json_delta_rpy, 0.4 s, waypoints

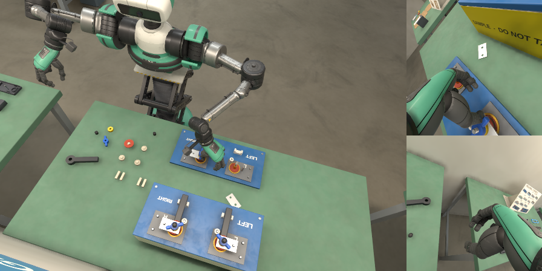R 437 -263 262, 1 0 -100, 86 -50 1, 29, tips 15 25 125, 24 69 126, 6 68 125, -10 40 66, -21 39 60. L 507 411 70, -4 -12 -99, -26 -96 12, 48, tips 11 -16 124, 24 -79 125, 7 -79 125, -10 -40 66, -21 -39 59. Base. Camera 950 427 990, -52 -7 -85, -27 96 8

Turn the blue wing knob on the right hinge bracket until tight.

{"right": {"position": {"x": 0.1, "y": -0.4, "z": -0.2}, "rotation": {"roll": 0.1, "pitch": 0.0, "yaw": 0.0}, "thumb": {"thumb_x": -0.1, "thumb_y": 0.1, "thumb_z": 0.0}, "index": {"index_x": 0.0, "index_y": 0.1, "index_z": 0.0}, "middle": {"middle_x": 0.0, "middle_y": -0.2, "middle_z": 0.0}, "ring": {"ring_x": -0.1, "ring_y": 0.0, "ring_z": -0.4}, "little": {"little_x": 0.2, "little_y": 0.4, "little_z": -0.2}}, "left": {"position": {"x": -21.0, "y": -37.1, "z": 0.1}, "rotation": {"roll": 0.2, "pitch": -0.1, "yaw": 0.2}, "grip": 0.51, "thumb": {"thumb_x": 4.7, "thumb_y": 0.3, "thumb_z": 1.1}, "index": {"index_x": 0.0, "index_y": -0.7, "index_z": 0.0}, "middle": {"middle_x": 0.0, "middle_y": -0.1, "middle_z": 0.0}, "ring": {"ring_x": 0.0, "ring_y": 0.1, "ring_z": 0.0}, "little": {"little_x": 0.3, "little_y": 0.4, "little_z": -0.3}}, "base": {"forward": -0.1, "left": 0.1, "turn_left": 0.0}}
